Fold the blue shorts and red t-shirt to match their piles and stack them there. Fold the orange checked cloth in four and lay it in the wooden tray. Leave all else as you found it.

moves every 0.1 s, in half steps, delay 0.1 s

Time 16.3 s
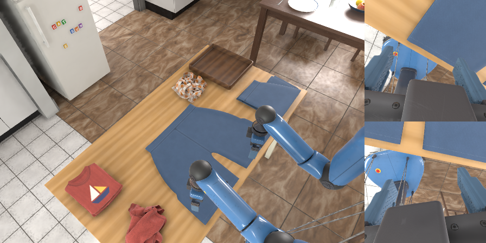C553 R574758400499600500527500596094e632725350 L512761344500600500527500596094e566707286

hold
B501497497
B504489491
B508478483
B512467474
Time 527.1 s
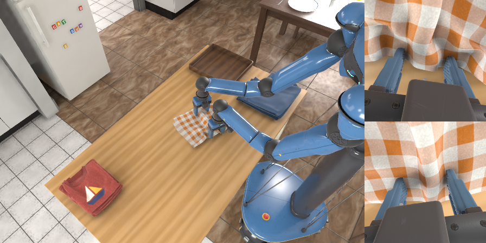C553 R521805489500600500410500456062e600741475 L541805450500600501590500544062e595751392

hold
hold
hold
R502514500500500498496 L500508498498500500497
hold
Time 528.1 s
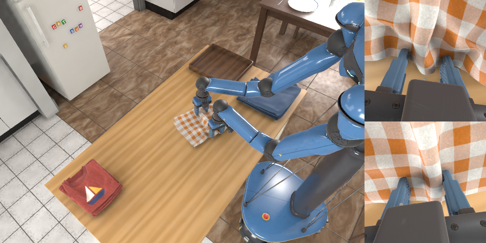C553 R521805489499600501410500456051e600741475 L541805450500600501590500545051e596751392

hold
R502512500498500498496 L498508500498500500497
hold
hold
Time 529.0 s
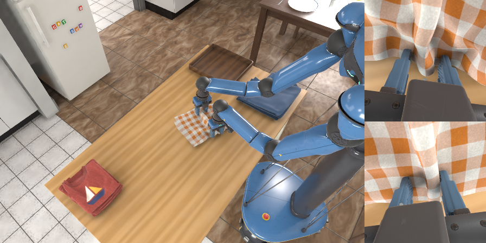C553 R522805489499600500410500456044e600741475 L541805450500600501590500544044e596751392

R502512500500500498496 L500508500498500500496
hold
hold
hold
R502512500500500500496 L498508500498500500496
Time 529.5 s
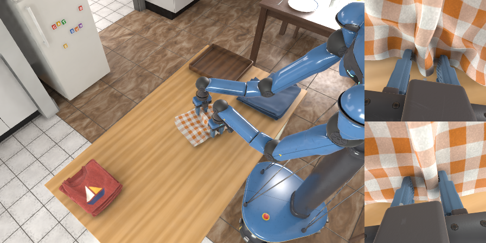C553 R522805489500600501410500456040e600741475 L541805450500600501590500544040e596751392

hold
hold
R502514500
R502514500498498498496 L498508500500500500496
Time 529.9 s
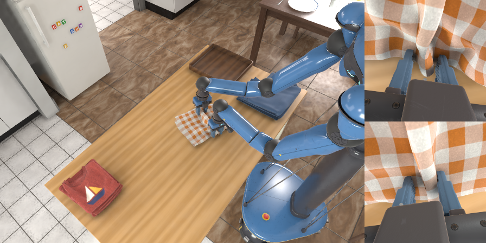C553 R522805489499600501410500456036e600741475 L541805450500600501590500544037e595751392

R502512500
hold
hold
R502512500500500500496 L500508500498500500496
hold
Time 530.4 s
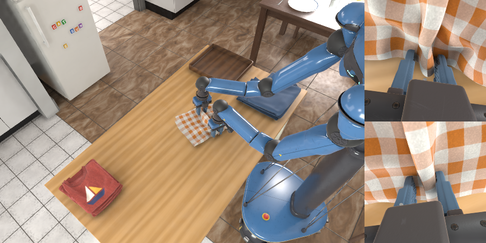C553 R522805489500600500410500455033e600741475 L541805450500600501590500544033e596751392

hold
hold
R500514500500500498496 L498508498498500500496
hold
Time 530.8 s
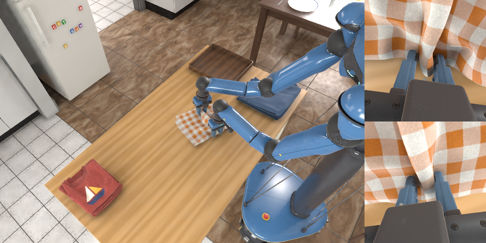C553 R522805489500600500410500455026e600741475 L541805450500600501590500544025e596751392

R502512500
hold
R500512500500500500496 L498508500500500500496
hold
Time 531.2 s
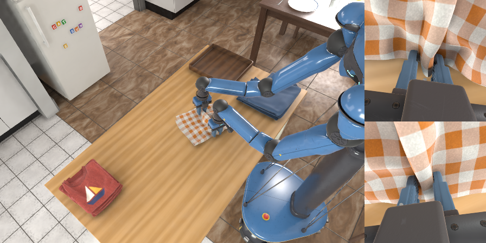C553 R522805489500600500411500455023e600741475 L541805450500600501590500544022e595751392

hold
hold
R502512500500500498495 L498508500498500500496
hold
hold
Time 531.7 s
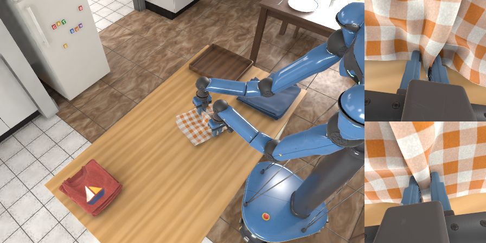C553 R522805489500600501411500455019e600741475 L541805450500600501590500544018e596751392

hold
R502512500498500500495 L500508498498500500496
hold
hold
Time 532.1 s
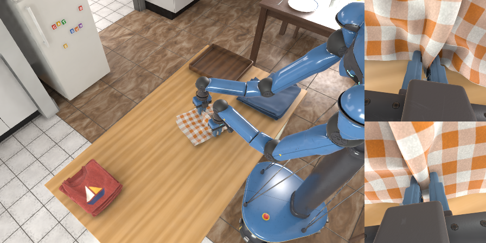C553 R522805489500600500410500455016e600741475 L541805450500600501590500544015e596751392

hold
R502512500500500498495 L498508500500500500496
hold
hold
hold
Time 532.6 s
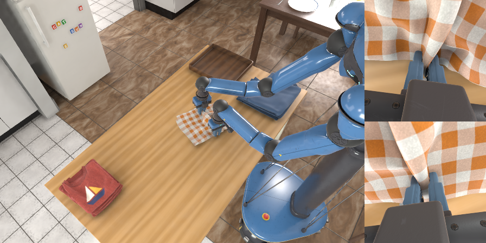C553 R521805489500600500410500455015e600741475 L541805450499600501590500544011e596751392

R502510500500500500494 L500508500498500500497
R502512500
hold
hold
R502512500500500498493 L500508500498500498497
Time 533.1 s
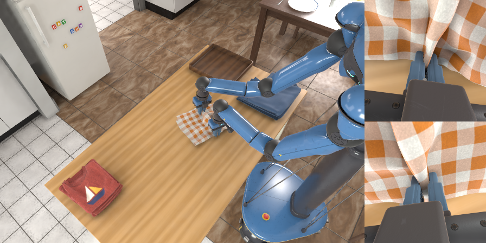C553 R521805489499600500411500455014e600741475 L541805450499600501590501544008e596751392

hold
R504512501500500498494
R504512501500500500494 L500508500500500500500
R502512500500500500494
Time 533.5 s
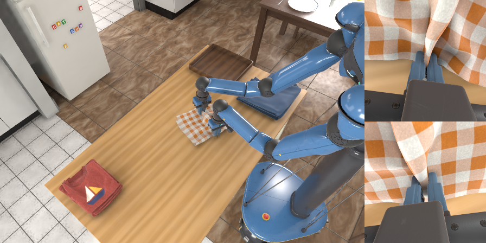C553 R521805489500600501411500455013e600741475 L541805450500600500590500545007e595751392

hold
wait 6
R500504500
R502504500498500498510
R504502501498500498507
